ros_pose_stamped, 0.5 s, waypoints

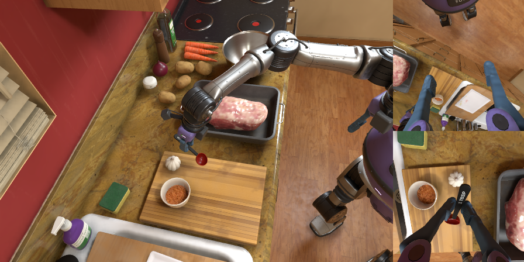R 671 -434 172, 21 -20 -96, -88 -46 -10, 13. L 371 -63 369, 0 0 -100, 0 100 0, 100. Camera 843 87 946, -23 -56 -79, -86 51 -11
right_pose: {position: {x: 0.6711, y: -0.4343, z: 0.1719}, orientation: {x: 0.841, y: -0.521, z: 0.144, w: 0.031}}
right_gripper: {position: 0.0129}
left_pose: {position: {x: 0.3714, y: -0.0628, z: 0.3693}, orientation: {x: -0.001, y: 1.000, z: 0.000, w: 0.000}}
left_gripper: {position: 0.1000}

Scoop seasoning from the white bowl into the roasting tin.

right_pose: {position: {x: 0.7308, y: -0.4065, z: 0.1921}, orientation: {x: 0.740, y: -0.552, z: 0.352, w: 0.152}}
right_gripper: {position: 0.0000}
left_pose: {position: {x: 0.3715, y: -0.0628, z: 0.3693}, orientation: {x: -0.001, y: 1.000, z: 0.000, w: 0.000}}
